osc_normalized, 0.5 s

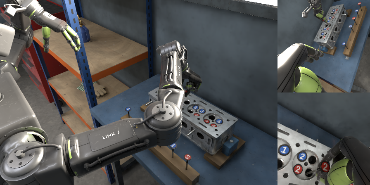R 630 -143 167, -17 -3 -98, 96 -21 -16, 0, tips 15 35 123, 17 53 125, 6 45 65, -10 42 58, -21 41 52. L 294 190 372, -1 -1 -100, -77 63 0, 96, tips 15 12 123, 21 -106 124, 4 -106 125, -13 -107 122, -28 -104 102. Base. Camera 75 -607 718, 46 66 -60, 79 -61 -6

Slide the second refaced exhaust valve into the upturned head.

[-0.035, 0.005, -0.186, 0.000, 0.000, 0.000, 0.99, 0.000, 0.000, 0.000, 0.000, 0.000, 0.000, 0.000, 0.000, 0.000, 0.000, 0.000, 0.000, 0.000, 0.000, 0.000, 0.000, 0.000, 0.000, 0.000, 0.000, 0.000, -1.00, 0.000, 0.000, 0.000, 0.000, 0.000, 0.000, 0.000, 0.000, 0.000, 0.000, 0.000, 0.000, 0.000, 0.000, 0.000, 0.000, 0.000, 0.000]
